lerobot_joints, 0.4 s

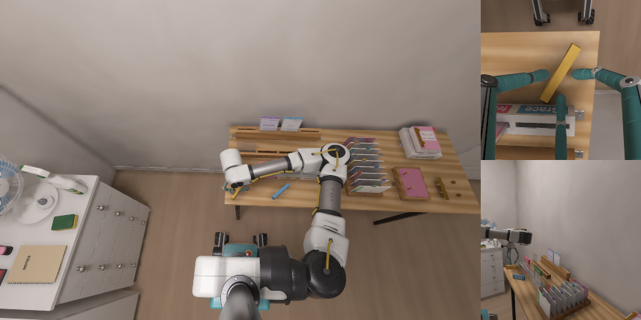R joints 83 23 -97 127 80 -90 47, 385 24 63, -4 -6 -100, 52 85 -7, 38, tips 0 -25 200, 22 13 200, -22 13 200. Torso joints 358. Base. Camera 67 -3 1061, 42 1 -91, 3 -100 0
{"j1.pos": 82.9, "j2.pos": 23.1, "j3.pos": -97.1, "j4.pos": 127.4, "j5.pos": 79.7, "j6.pos": -89.7, "j7.pos": 46.6, "grip.pos": 22, "thumb_x.pos": 0.0, "thumb_y.pos": -25.1, "thumb_z.pos": 199.8, "index_x.pos": 22.0, "index_y.pos": 12.7, "index_z.pos": 199.8, "middle_x.pos": -21.9, "middle_y.pos": 12.9, "middle_z.pos": 199.7, "t1.pos": 358.1, "forward.pos": 0.0, "left.pos": 0.0, "turn_left.pos": 0.0}

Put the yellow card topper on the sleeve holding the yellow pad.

{"j1.pos": 82.2, "j2.pos": 23.1, "j3.pos": -97.7, "j4.pos": 127.2, "j5.pos": 78.5, "j6.pos": -89.2, "j7.pos": 46.7, "grip.pos": 22, "thumb_x.pos": 0.0, "thumb_y.pos": -25.2, "thumb_z.pos": 199.8, "index_x.pos": 22.6, "index_y.pos": 12.7, "index_z.pos": 199.6, "middle_x.pos": -22.1, "middle_y.pos": 12.9, "middle_z.pos": 199.6, "t1.pos": 358.2, "forward.pos": 0.0, "left.pos": -0.2, "turn_left.pos": 0.0}
